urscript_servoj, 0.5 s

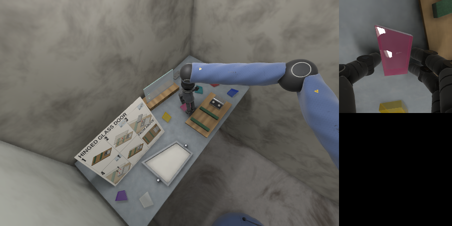R joints 104 36 -123 68 -70 20 -36, 936 -424 27, -1 1 -100, -92 38 1, 50, tips 0 -37 177, 15 35 179, -15 35 179. Torso joints 655. Base. Camera 619 69 990, 34 -35 -88, -77 -64 -4
servoj([1.8078, 0.6299, -2.1492, 1.1803, -1.2298, 0.3512, -0.6230])
rq_move(172)
set_thumb([0.000, -0.037, 0.177])
set_index([0.015, 0.035, 0.179])
set_middle([-0.015, 0.035, 0.179])
set_torso([0.655])
set_base([0.000, 0.000, 0.0000])

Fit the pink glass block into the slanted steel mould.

servoj([1.8223, 0.6305, -2.1479, 1.1844, -1.2430, 0.3580, -0.6329])
rq_move(206)
set_thumb([0.000, -0.017, 0.171])
set_index([0.015, 0.019, 0.175])
set_middle([-0.015, 0.019, 0.175])
set_base([0.000, 0.000, -0.0001])
